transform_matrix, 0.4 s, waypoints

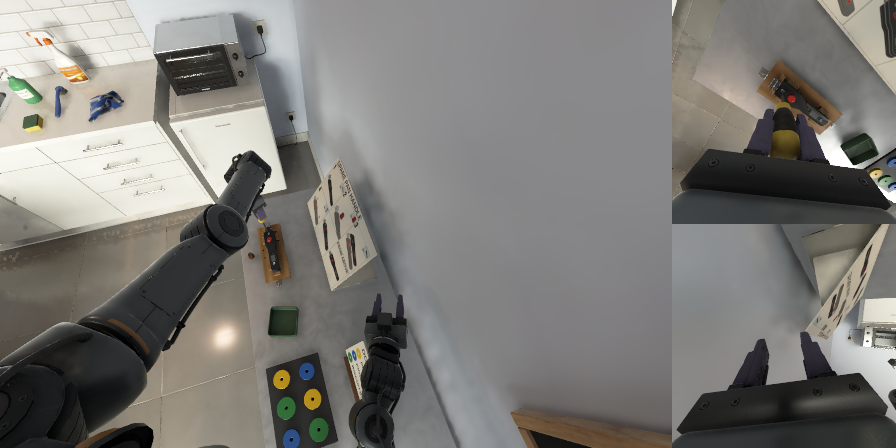R 436 -14 298, 87 19 -45, -34 89 -29, 46. L 534 522 195, 0 -3 -100, -31 -95 3, 30. Base. Camera 218 31 1013, 44 24 -87, 48 -88 0
right matrix: -0.353 -0.343 0.871 0.436 -0.406 0.894 0.187 -0.014 -0.843 -0.288 -0.455 0.298; gripper: 0.046
left matrix: 0.951 -0.310 -0.003 0.534 -0.310 -0.950 -0.027 0.522 0.006 0.027 -1.000 0.195; gripper: 0.030
base: 0.000 0.000 0.000

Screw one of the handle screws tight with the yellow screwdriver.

right matrix: -0.353 -0.342 0.871 0.437 -0.406 0.894 0.187 -0.014 -0.843 -0.288 -0.455 0.299
left matrix: 0.787 -0.617 -0.012 0.534 -0.617 -0.786 -0.025 0.522 0.006 0.027 -1.000 0.187; gripper: 0.000
